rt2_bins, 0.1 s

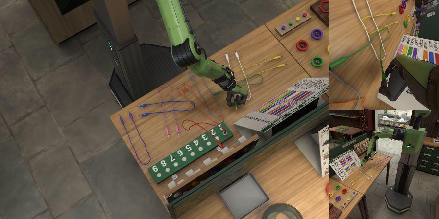R 152 -639 865, -34 -49 -80, 94 -20 -28, 1, tips 18 35 106, 18 57 108, 7 45 62, -11 43 55. Base. Camera -389 -1062 2512, 15 33 -93, 85 -53 -6

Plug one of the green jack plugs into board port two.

0 127 126 128 137 130 146 255 128 128 128 128 128 128 128 128 128 128 128 128 128 128 128
